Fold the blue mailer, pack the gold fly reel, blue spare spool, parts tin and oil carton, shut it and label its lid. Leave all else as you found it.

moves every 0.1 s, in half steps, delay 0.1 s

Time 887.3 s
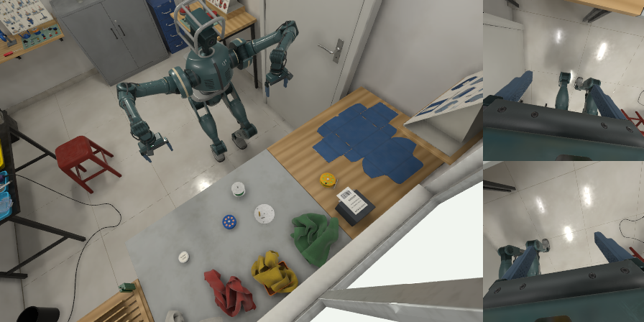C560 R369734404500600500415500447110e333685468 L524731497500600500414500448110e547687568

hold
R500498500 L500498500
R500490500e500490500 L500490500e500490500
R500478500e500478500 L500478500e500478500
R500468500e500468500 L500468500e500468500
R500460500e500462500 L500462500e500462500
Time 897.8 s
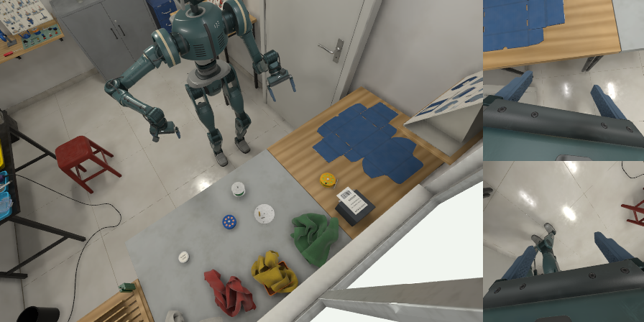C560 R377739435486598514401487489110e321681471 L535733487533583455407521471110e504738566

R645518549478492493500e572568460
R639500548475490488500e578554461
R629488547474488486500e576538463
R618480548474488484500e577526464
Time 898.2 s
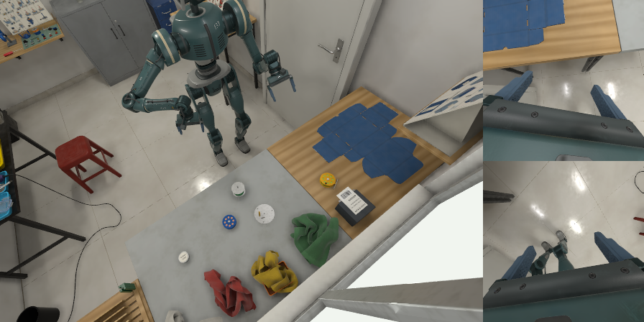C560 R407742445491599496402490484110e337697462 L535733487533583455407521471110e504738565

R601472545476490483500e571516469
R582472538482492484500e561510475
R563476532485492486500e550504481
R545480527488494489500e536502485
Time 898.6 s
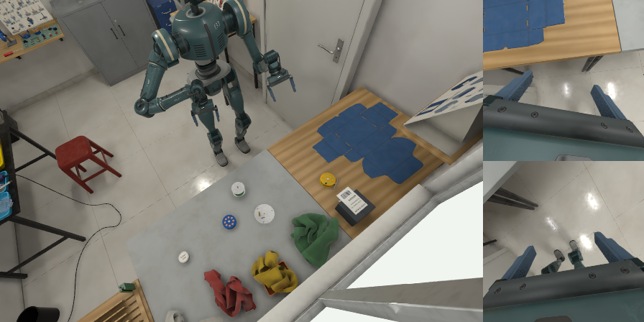C560 R428736455503598478402498478110e353702455 L535733487533583455407521471110e504738565

R530486519492496491500e526500492
R516492509e511498495
hold
hold
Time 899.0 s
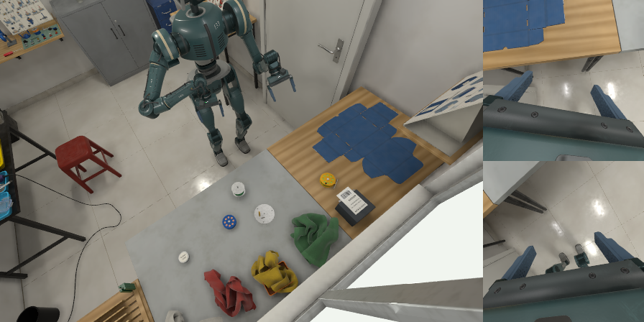C560 R434734458509596473403502476110e359702453 L535733487533583454407521471110e504738565

hold
B502501501
B507503503
B515506507
B524510511
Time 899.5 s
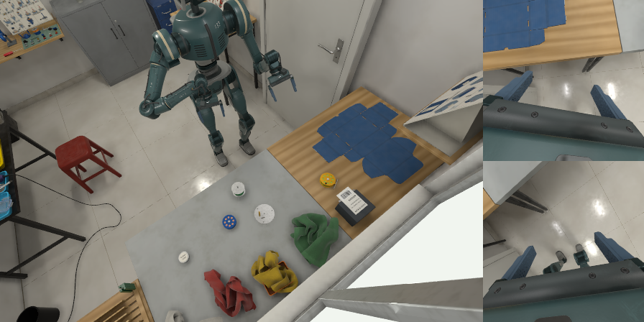C560 R436733457509596473403502475110e360701452 L537732486533583455407521470110e505738565

R502502499 B532514515
B538517518
B545520521
B550523523
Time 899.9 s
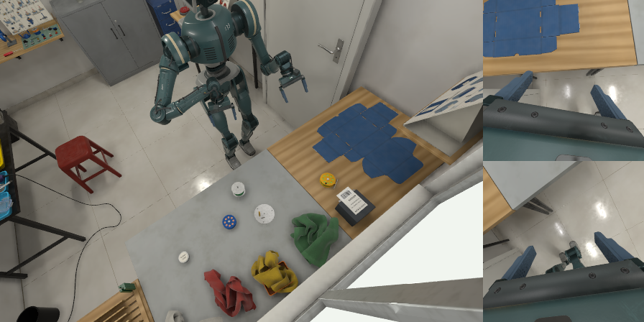C560 R454734448510596474405502470110e377701441 L554733483535583456408521466110e517738560

B555525526
B558526528
B560527529
B562529529
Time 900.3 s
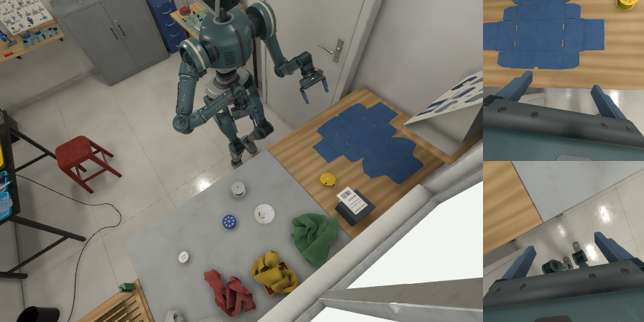C560 R486734436512596475407502463110e408701423 L582733479538583459411521458110e538738553

B562529529
B561528529
B559527529
B555525526
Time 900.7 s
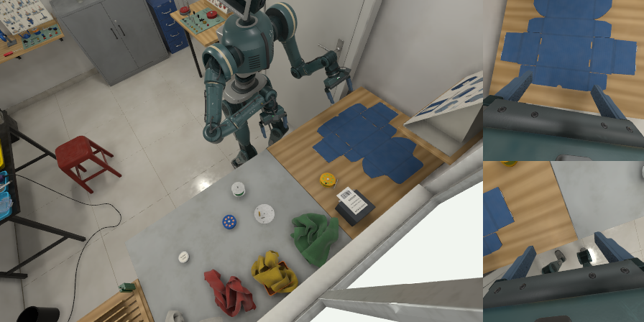C560 R522734426514596476411502454110e446701406 L614733477542583463416521450110e563738547

B552523524
B546520522
B540518519
B532514515
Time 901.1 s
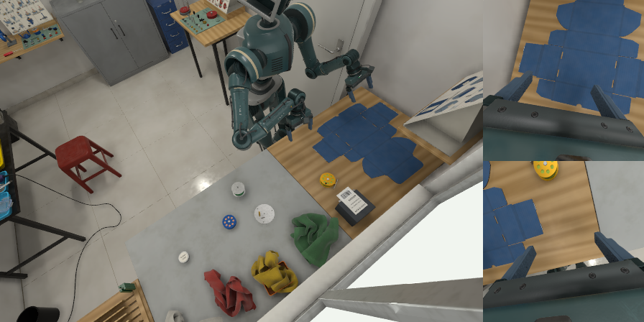C560 R551734420516596477415502448110e478701394 L640733478544583466419520444110e585738544

B525511512
B518508509
B510504505
hold
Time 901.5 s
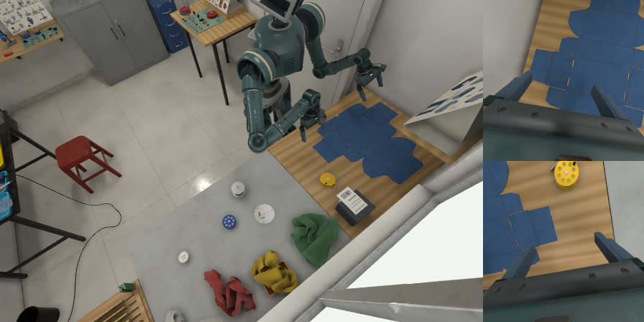C560 R565734418516596478416502445110e495701389 L651733479545583468421520442110e596738543

hold
hold
hold
hold
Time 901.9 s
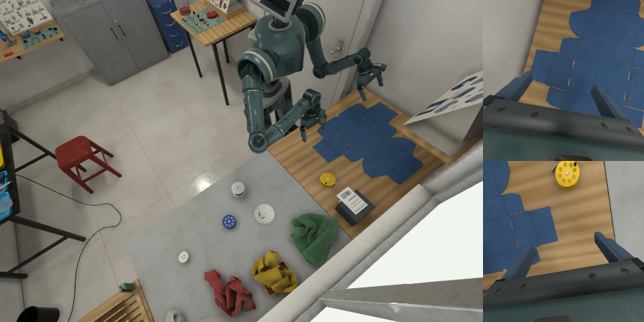C560 R565734418517596478416502445110e496701389 L651733479546583468421521442110e596738543

hold
hold
R507510510500500500486e512496499 L503510505502500503486
R514520520501500502471e523494499 L504520509503500505472
R519522524e527504504 L505524511505500507500
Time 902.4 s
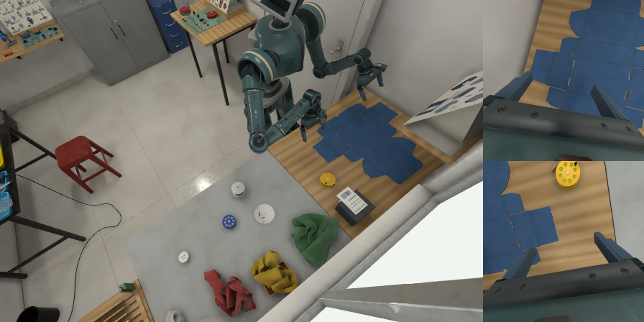C560 R565735419517596478416502445104e497701389 L651734479545583468421520442109e596738543

R517522525501500502472e526514509 L505522511505500507469
R516522523 L505520511506500505500
R516522523502500499476 L507522510506500505473
R516522523503500501500 L507522510505500507500
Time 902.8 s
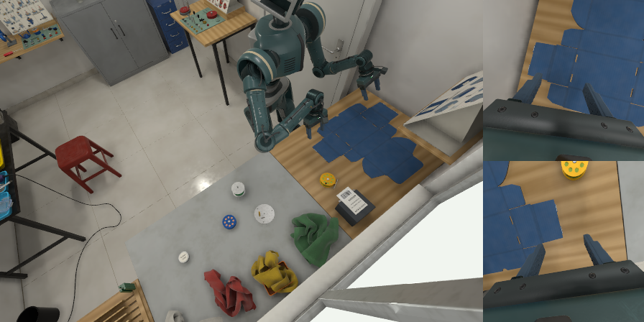C560 R569740424515596478416501445068e503703390 L652739482541587472420519443073e596738545

R516522523501500502480 L505522511505500507477
R516522523 L505522511505500507500
R517522525501500502480 L506522513505500507481
R517524525 L506524513506500505500
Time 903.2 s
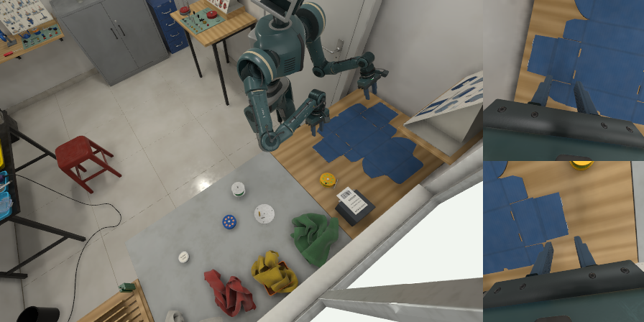C560 R573744429515597479416501445039e508707393 L654744484537590475419517443040e596738546

R517524525501500502480 L506524513506500505481
R518528526 L506528513506500508500
R521534531503500501484 L508534516506500508481
R527548540 L511544519508500509500
